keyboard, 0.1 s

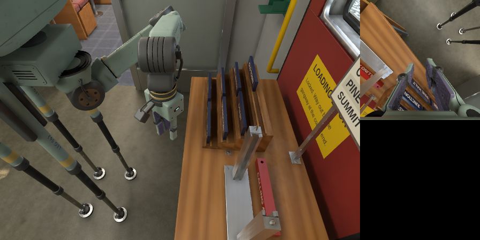R -53 457 343, -1 100 0, -73 0 68, 28. Base. Camera 652, -3 77 64, 100 4 0

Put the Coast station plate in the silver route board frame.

> d20 f2 w11 q4
